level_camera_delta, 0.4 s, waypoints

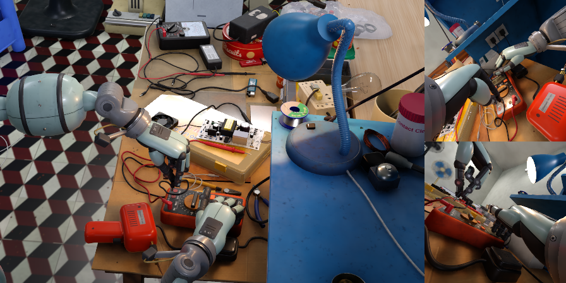R 81 993 984, 31 69 65, 34 -72 61, 0, tips 62 93 85, 23 62 118, 6 62 123, -13 58 118. L -21 941 1043, 19 98 -1, -97 18 18, 0, tips 5 -39 124, 17 -50 125, 7 -45 62, -11 -43 56. Camera 1029, 4 62 78, 100 -6 0

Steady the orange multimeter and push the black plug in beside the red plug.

R501504499499500501501i500500500m500498499r500498499 L501511498493480494500t512480494i503517493m500500501r500500500
